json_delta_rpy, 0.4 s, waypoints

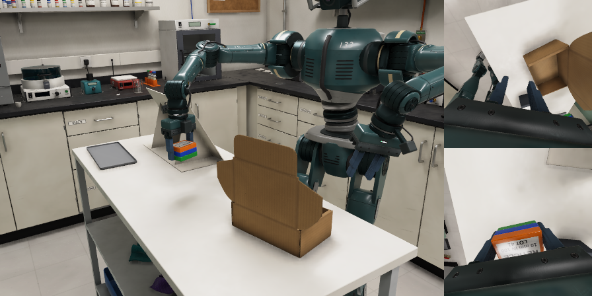R 577 -280 138, -1 0 -100, -100 -1 1, 75. L 498 288 183, 1 -34 -94, 72 -65 24, 40. Base. Camera 1382 619 555, -71 -63 -32, -66 75 -3

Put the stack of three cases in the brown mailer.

{"right": {"position": {"x": 0.2, "y": 0.5, "z": 0.5}, "grip": 0.63}, "left": {"position": {"x": 0.2, "y": 0.5, "z": -0.3}}, "base": {"forward": 7.1, "left": 16.0, "turn_left": -0.8}}
